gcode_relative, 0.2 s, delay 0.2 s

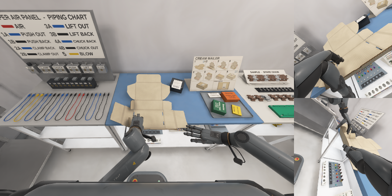R 325 -316 893, 8 14 -99, 50 85 16, 28, tips 59 103 74, 33 143 97, 6 153 101, -22 144 98. L 407 42 920, 17 0 -99, -99 -2 -17, 96, tips 17 13 122, 29 -102 125, 6 -107 125, -18 -107 121. Base. Head 0 49. Camera 129 0 1515, 66 0 -75, 0 -100 0

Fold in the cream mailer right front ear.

T1 G91 G1 X-19.5 Y7.1 Z-19.1 A1.0 B-0.7 C-1.8 S28.0
T2 G91 G1 X3.3 Y-10.5 Z-9.0 A-0.5 B2.1 C-3.5 S96.0
